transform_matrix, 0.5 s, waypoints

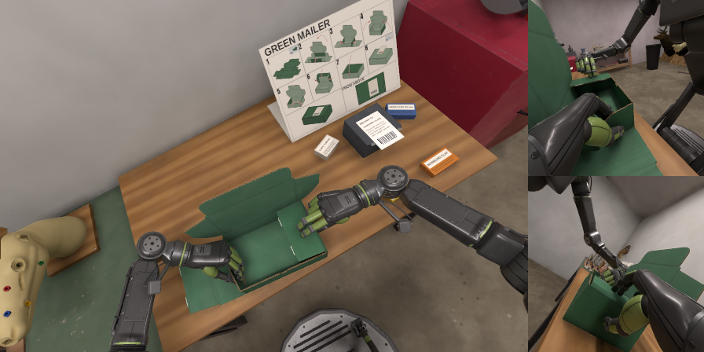R 422 -118 66, 6 72 -69, 4 69 72, 49, tips 15 15 125, 24 79 126, 6 80 125, -10 40 66, -21 39 60. L 411 113 30, -55 -19 -81, 6 96 -27, 0, tips 18 -43 124, 19 -56 125, 4 -52 125, -13 -47 121, -28 -50 110. Base. Camera 263 -31 729, 48 -6 -88, -42 -89 -17
right matrix: -0.997 0.044 0.058 0.422 0.072 0.693 0.717 -0.118 -0.008 0.720 -0.694 0.066; gripper: 0.049; thumb: 0.015 0.015 0.125; index: 0.024 0.079 0.126; middle: 0.006 0.080 0.125; ring: -0.010 0.040 0.066; little: -0.021 0.039 0.060
left matrix: -0.834 0.065 -0.547 0.411 0.201 0.960 -0.193 0.113 0.513 -0.271 -0.814 0.030; gripper: 0.000; thumb: 0.018 -0.043 0.124; index: 0.019 -0.056 0.125; middle: 0.004 -0.052 0.125; ring: -0.013 -0.047 0.121; little: -0.028 -0.050 0.110
base: 0.000 0.000 0.000

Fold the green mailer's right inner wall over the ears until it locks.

right matrix: -0.995 0.027 0.100 0.424 0.075 0.855 0.513 -0.118 -0.072 0.517 -0.853 0.056; gripper: 0.035; thumb: 0.015 0.023 0.124; index: 0.024 0.073 0.125; middle: 0.006 0.073 0.125; ring: -0.010 0.040 0.063; little: -0.021 0.039 0.057
left matrix: -0.806 0.048 -0.590 0.409 0.191 0.964 -0.184 0.113 0.560 -0.261 -0.787 0.022; thumb: 0.018 -0.070 0.110; index: 0.019 -0.041 0.119; middle: 0.005 -0.043 0.120; ring: -0.012 -0.044 0.119; little: -0.028 -0.050 0.109
